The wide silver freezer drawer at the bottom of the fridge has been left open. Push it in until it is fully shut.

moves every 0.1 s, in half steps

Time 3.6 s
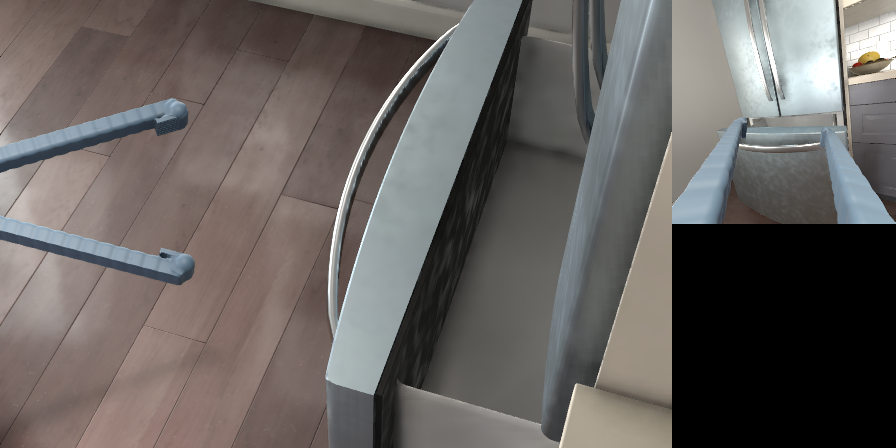C550 R452768495598513513508530405190e340649507

R500498498500500500468
R502500501499500502500
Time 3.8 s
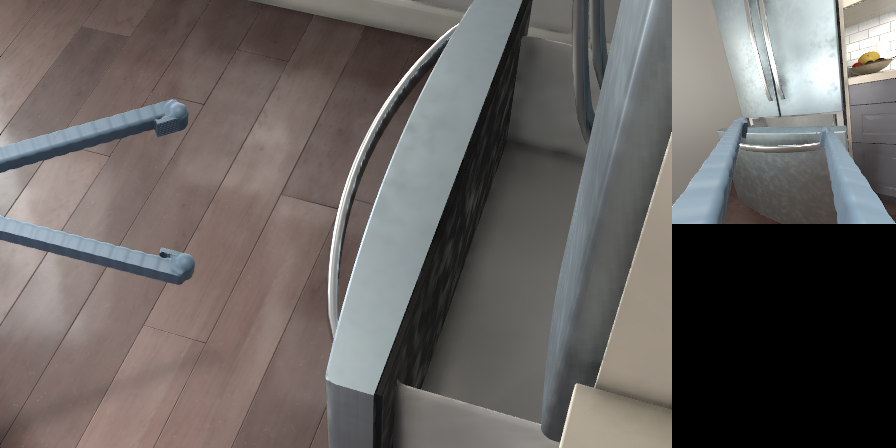C550 R452768495598513513508530405188e340649507

R505504505500500508460
R510508508499500515460
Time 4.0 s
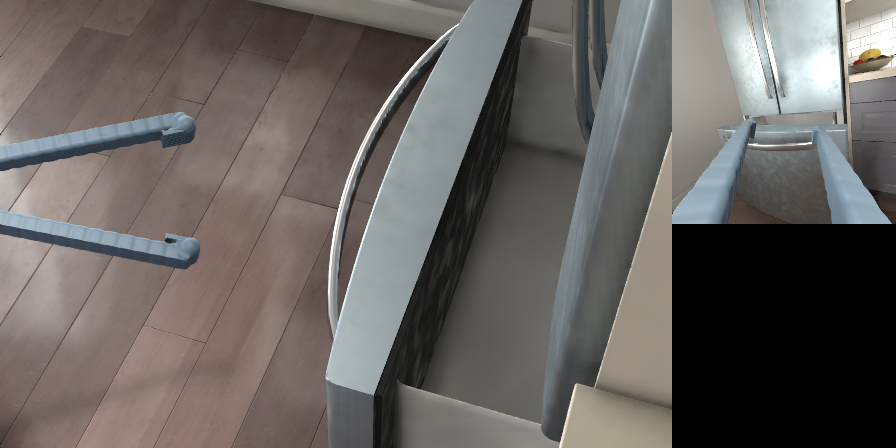C550 R453769495598515513508530405148e342647507

R513516511497500521460
R517524518495500528463
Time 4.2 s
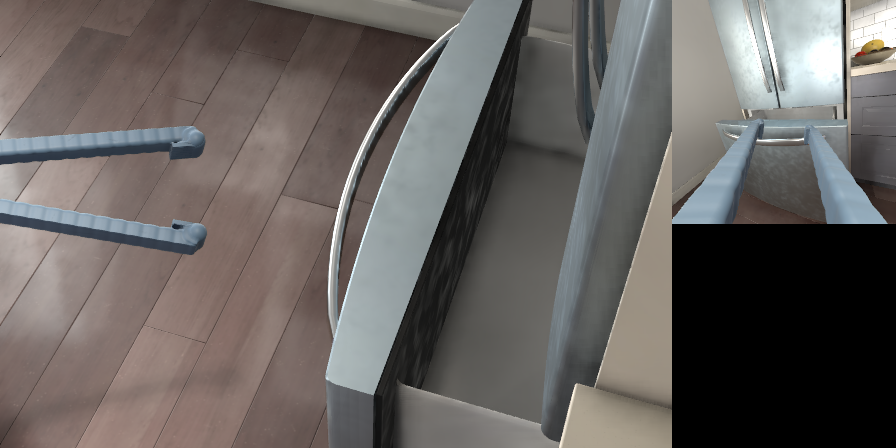C550 R454771497597522513506529405107e346641506

R522528521494500534460
R523532525496500536468
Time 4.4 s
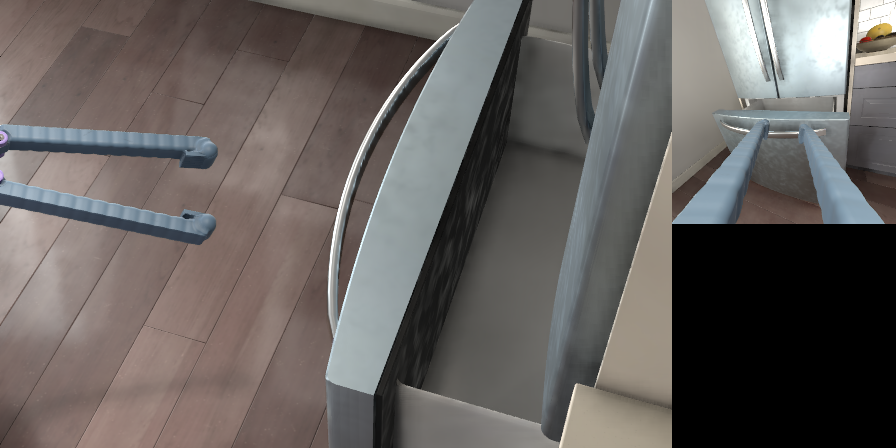C550 R457775500592537512501527404066e354631505

R523534527496500536460
R526538529495500536469
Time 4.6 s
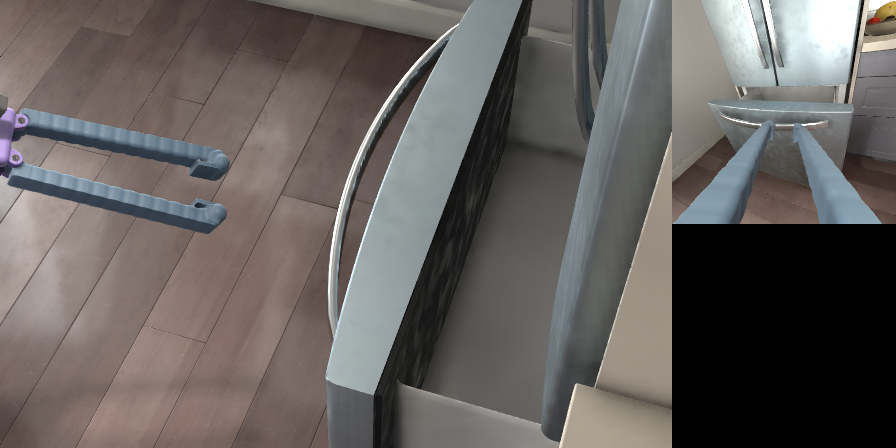C550 R459779503587548510497525403034e364622503

R530540532496500536460
R536546536496500536468
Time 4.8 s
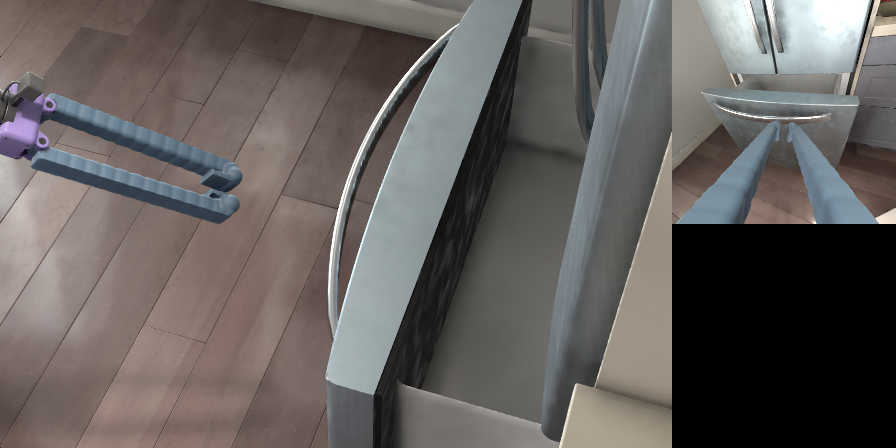C550 R463784507580559509494523403003e376615500

R539552542497498538500
R546556544498498535500
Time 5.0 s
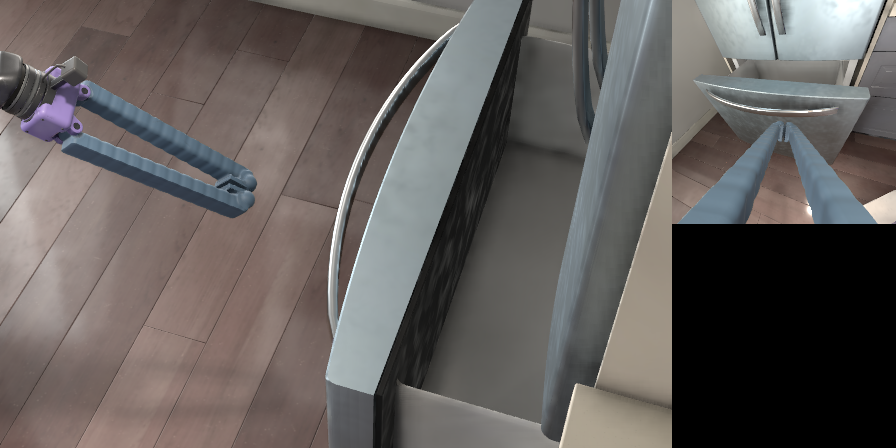C550 R468790511572569508491520403000e389610497

R551560547500500533500
R555564548501500529500
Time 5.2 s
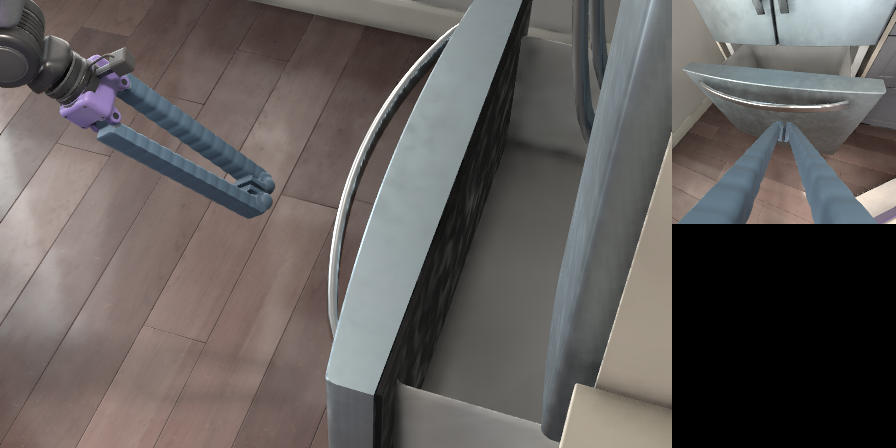C550 R473797517564577506488518402000e401609496

R561562547502498524500
R561556539503498520500
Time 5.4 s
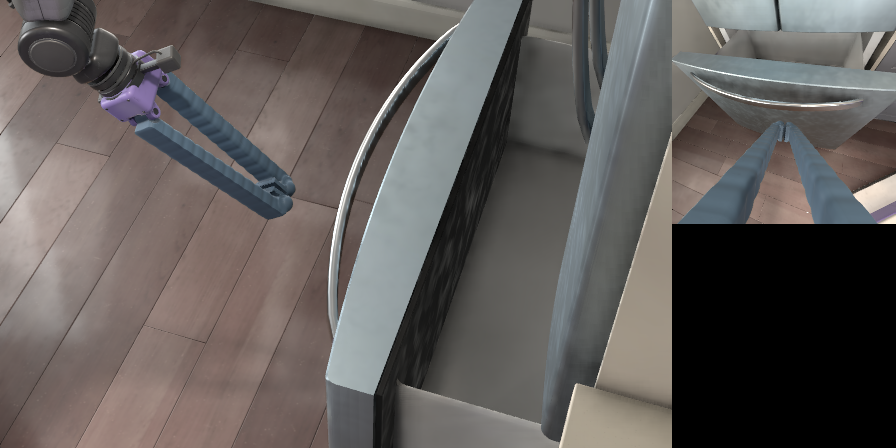C550 R478803520559581506487517402000e412611495

R560550533504498516500
R554542526505498511500
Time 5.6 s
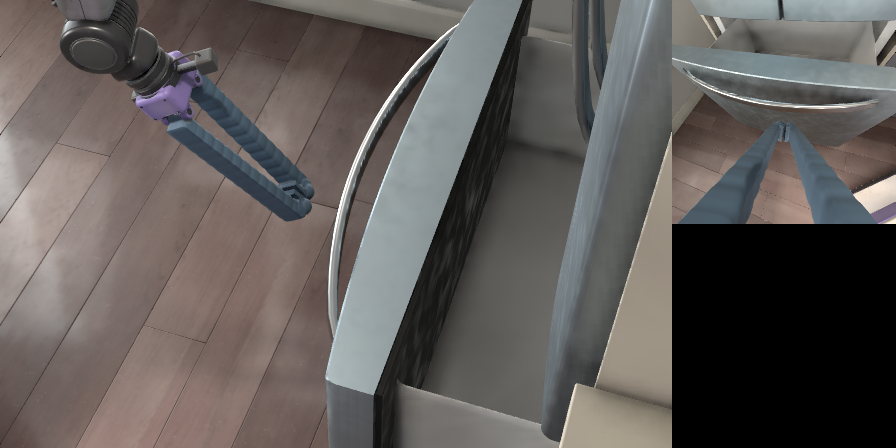C550 R485809524554584506485516402000e421614494

R548534519506498509500
R538522513
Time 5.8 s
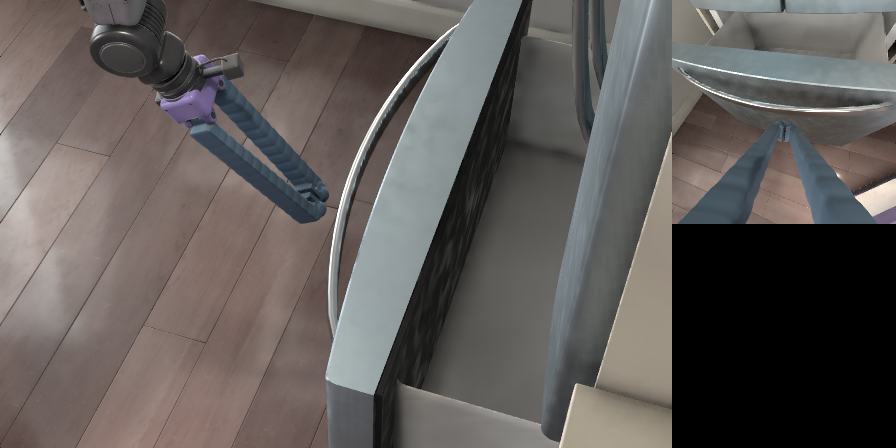C550 R491814527550586508485518403000e428617494

R529514507503498503500
R516506504
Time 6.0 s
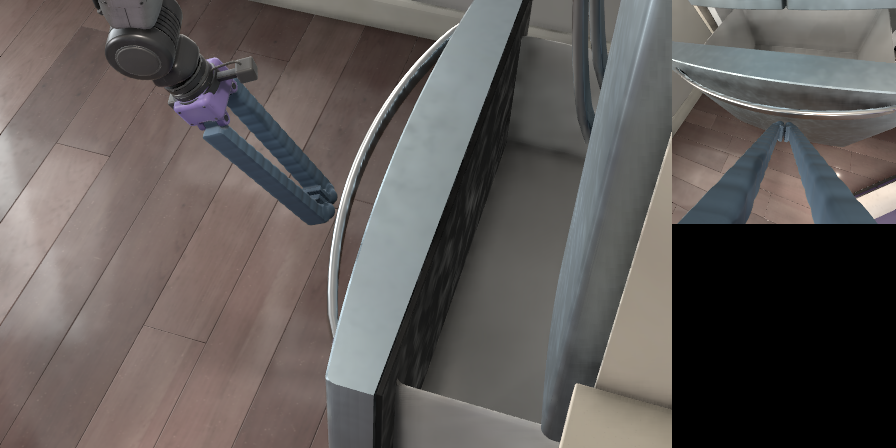C550 R493815527549587508485518403000e431619493

R509500502
hold
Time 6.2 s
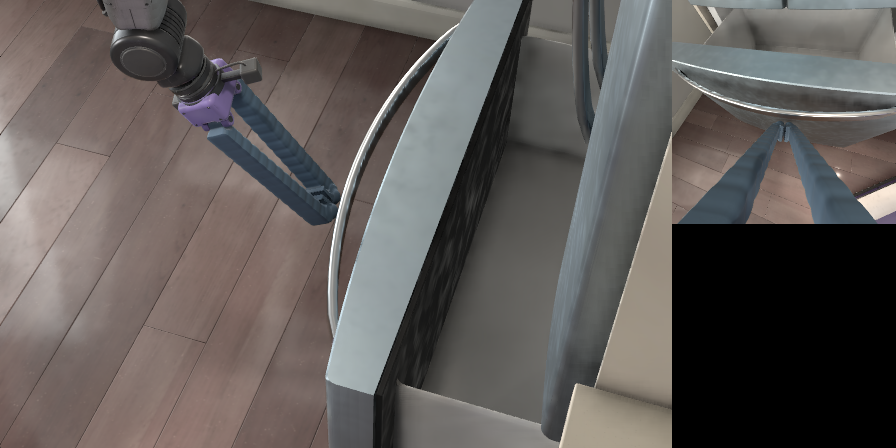C550 R494815527549587509486518403000e433619493

hold
hold
